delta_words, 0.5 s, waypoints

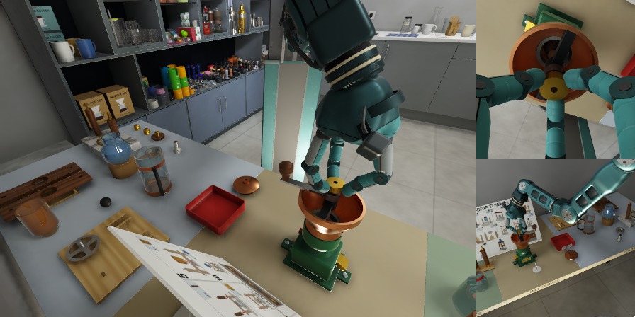R 144 231 264, -1 100 0, -72 0 70, 21, tips 0 -20 150, 15 9 150, -16 9 150. Base. Camera 447, -2 56 83, 100 3 0

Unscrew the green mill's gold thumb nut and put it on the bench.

R right 1 up 2 near 1 ccw 58 close 4t500528483i466480471m534480472 B500500500
